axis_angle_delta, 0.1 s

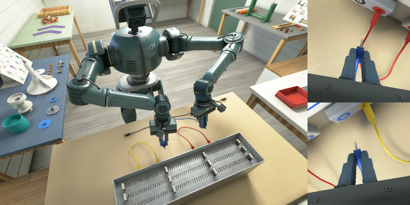R 515 -28 84, 26 -5 -96, -25 -97 -2, 11. L 498 186 97, 27 5 -96, 20 -98 0, 11. Base. Camera 814 -159 696, -66 20 -73, 33 94 -3

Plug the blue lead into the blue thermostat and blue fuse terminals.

right position: 2.4 -0.6 -1.0; rotation: -0.05 0.00 1.00 10.3; gripper: 0.0
left position: 1.0 -2.2 -0.1; rotation: 0.00 0.01 -1.00 8.0; gripper: 0.0
base: 0.0 0.0 0.0
